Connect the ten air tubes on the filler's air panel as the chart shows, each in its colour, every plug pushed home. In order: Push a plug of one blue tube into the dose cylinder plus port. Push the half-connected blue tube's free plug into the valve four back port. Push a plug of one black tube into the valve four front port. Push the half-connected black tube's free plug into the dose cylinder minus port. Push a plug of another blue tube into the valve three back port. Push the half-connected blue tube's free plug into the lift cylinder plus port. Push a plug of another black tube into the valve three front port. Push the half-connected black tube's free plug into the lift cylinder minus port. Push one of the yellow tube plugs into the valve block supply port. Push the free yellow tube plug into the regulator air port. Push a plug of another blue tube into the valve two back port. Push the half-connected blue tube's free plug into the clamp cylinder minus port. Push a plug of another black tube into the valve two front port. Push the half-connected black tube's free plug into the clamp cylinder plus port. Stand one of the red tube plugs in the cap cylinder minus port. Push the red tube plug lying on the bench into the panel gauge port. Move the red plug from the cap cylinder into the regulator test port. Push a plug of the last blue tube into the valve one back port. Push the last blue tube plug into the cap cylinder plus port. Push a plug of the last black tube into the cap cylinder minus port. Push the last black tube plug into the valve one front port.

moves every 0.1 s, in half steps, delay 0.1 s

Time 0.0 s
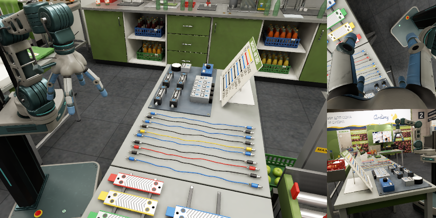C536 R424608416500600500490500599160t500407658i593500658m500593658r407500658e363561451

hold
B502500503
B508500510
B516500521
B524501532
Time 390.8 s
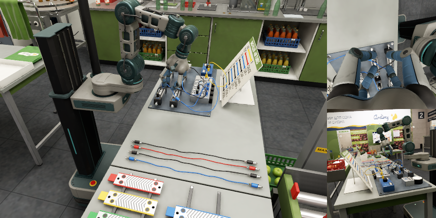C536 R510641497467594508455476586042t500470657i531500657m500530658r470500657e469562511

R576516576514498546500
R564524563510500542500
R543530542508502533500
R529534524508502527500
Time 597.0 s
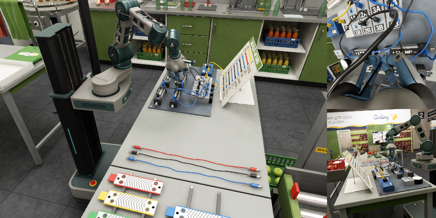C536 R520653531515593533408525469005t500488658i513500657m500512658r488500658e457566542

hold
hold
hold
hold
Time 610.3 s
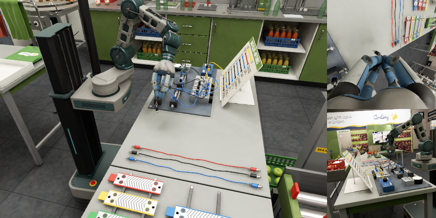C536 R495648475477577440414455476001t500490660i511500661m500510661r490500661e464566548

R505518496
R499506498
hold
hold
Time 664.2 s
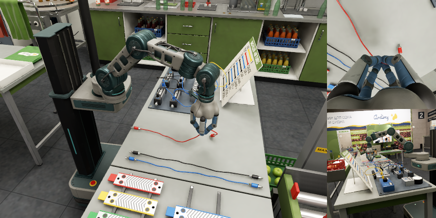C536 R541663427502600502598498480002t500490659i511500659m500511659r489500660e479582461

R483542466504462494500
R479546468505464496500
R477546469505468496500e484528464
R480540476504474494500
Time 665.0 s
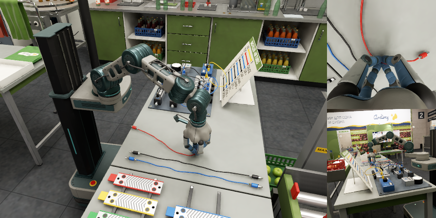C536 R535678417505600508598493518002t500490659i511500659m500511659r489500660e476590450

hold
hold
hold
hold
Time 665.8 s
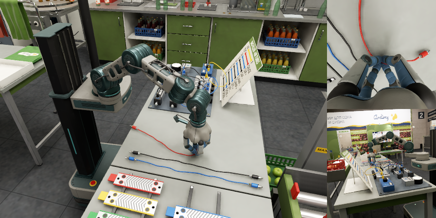C536 R535678417506600508598493518002t500490659i511500659m500511659r489500660e475590451

hold
hold
hold
hold
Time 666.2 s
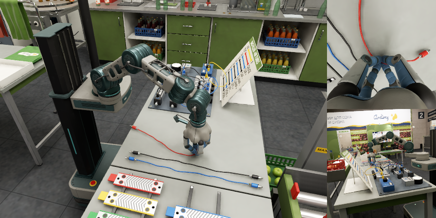C536 R535678417506600508598493518002t500490659i511500659m500511659r489500660e475590451

hold
hold
hold
hold
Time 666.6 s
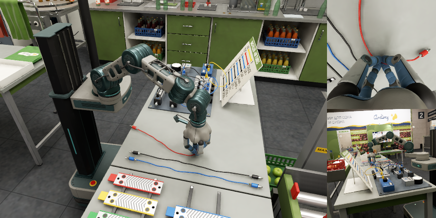C536 R535678417506600508598493518002t500490659i511500659m500511659r489500660e475590451

hold
hold
hold
hold
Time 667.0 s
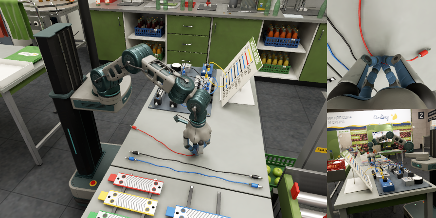C536 R535678417506600508598493518002t500490659i511500659m500511659r489500660e475590451

Rt500512493i484500491m500484491r517500490
Rt500501496i496500495m500497495r505500494
Rt500491497i509500498m500509498r492500497
Rt500487499i513500499m500513499r488500498
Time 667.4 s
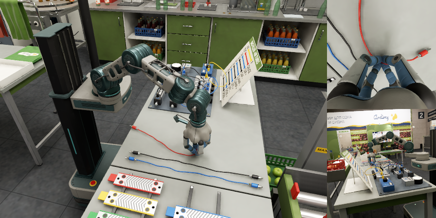C536 R535678417506600508598493518005t500488657i512500657m500512657r487500658e475590451

Rt500486500i513500500m500514500r487500499
Ri508500500m500508500r492500500
Rt500497500i503500500m500503500
hold
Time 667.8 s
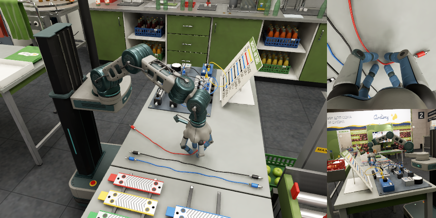C536 R535678417506600508598493518030t500475657i524500657m500524657r476500657e475590451

Rt500503499i495500498m500495498r504500499
Rt500506498i489500496m500490496r509500497
Rt500509496i484500493m500485493r514500494
Ri488500495m500488495
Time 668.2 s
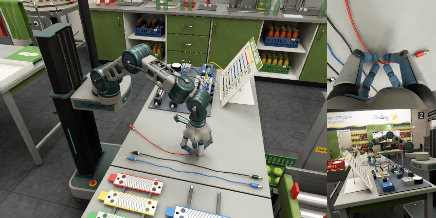C536 R535678417506600508598493518017t500480655i515500654m500516654r483500654e475590451

Rt500503499i496500498m500495498r504500498
R500498500502500499500t500499501i501500501m500500501r498500501
R500486500505500496500t500497502i504500502m500503502r495500503
R503470501508498494500t500494502i509500503m500508503r491500504
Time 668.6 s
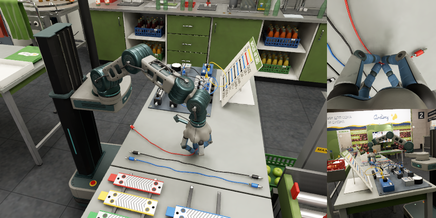C536 R535677417507599510598492518014t500482655i514500654m500515654r485500653e475589450

R503454503515498489500t500491502i512500503m500511503r488500504
R507448506522496486500t500493502i511500503m500510503r490500503
R508454507526496484500
R500476509519496489500m500503501e516550467
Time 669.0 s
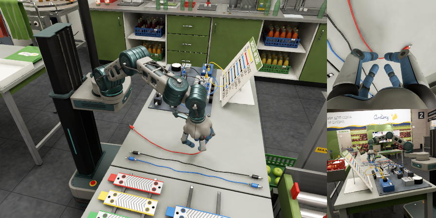C536 R537666418516596523596480518033t500474657i526500657m500526658r474500657e475593444

R493496510e504530485
hold
hold
hold
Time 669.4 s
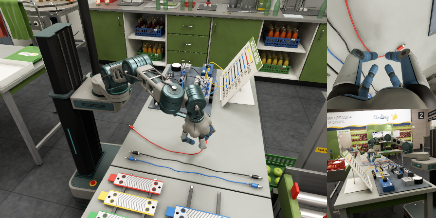C536 R536666419517595526596478519034t500473658i527500658m500527658r473500658e476596442

hold
hold
R502502505496506502500t500499500i501500500m500501500r499500500e491454524
R500504509492512506500e486430546
R496506515485518511500r499500500e490432557
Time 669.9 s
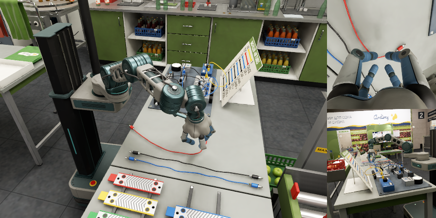C536 R537666420517595525596479516035t500473658i527500658m500527658r473500658e474589446

R499508518482524514500e501444561
R505510531479520516500e512454565
R512508545478510519500
R518504549481494515500
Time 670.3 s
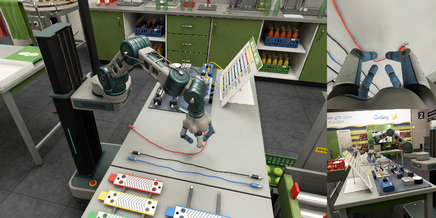C536 R536669425510599511599489504036t500472658i528500658m500527658r472500658e476580459

R528502547487476510500
R529502540492468506500
R526502534495466504500
R522502530496464502500
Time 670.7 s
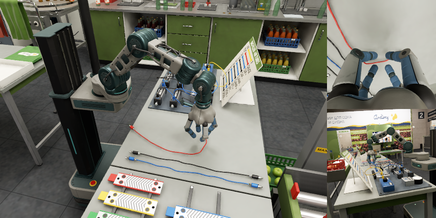C536 R541669434503600504598497522036t500472658i528500658m500527658r472500658e481579465

R520504524496464502500
R518506520498466501500
R516506517498466501500
R514508516498464501500
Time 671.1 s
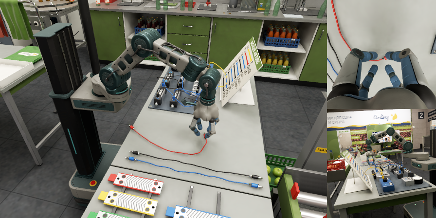C536 R545670439501600503588498547036t500472658i528500658m500527658r472500658e484581468

R514512516498466501500
R511524515500470500500
R508536512502474499500
R503538507502484499500
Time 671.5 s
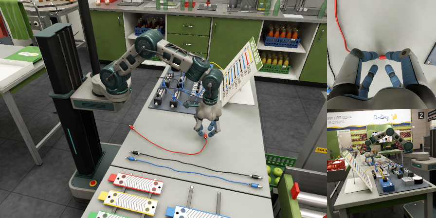C536 R548674442500600502574499567036t500472658i528500658m500527658r472500658e487583468

R502530504502492499500
R501518502
hold
R500502500
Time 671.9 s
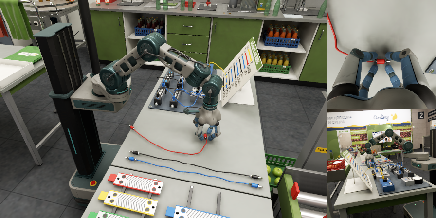C536 R548680443500600503570498571036t500472657i528500658m500527658r473500657e488585468

Rt500503500i496500500m500496500r503500500
Rt500505500i495500500m500494500r505500500
Ri495500500
Rt500505500i495500500m500494500r505500500
Rt500505500i495500500m500495500r505500500
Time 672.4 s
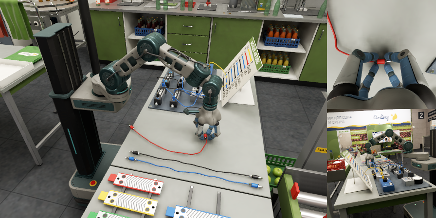C536 R548680443500600503571498571026t500477657i523500658m500522658r477500657e488585468

Ri495500500r505500500
Rt500502499i495500498m500494497r504500498
Rt500505497i489500495m500489494r509500495
Rt500508495i486500492m500485491r513500492
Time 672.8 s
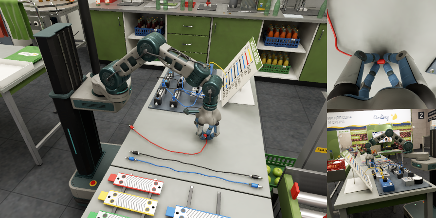C536 R548680443500600503571498571021t500480658i521500658m500519658r480500658e488585468

Ri486500492r513500493
Rm500487493
Rt500505497i489500494m500491496r509500496
Rt500500501i499500500m500500501r499500501
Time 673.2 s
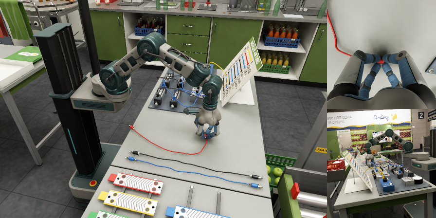C536 R548679443500600503570498571012t500483655i515500654m500514654r485500654e488585468

hold
hold
R505506498497510497500
R511506495493520494500
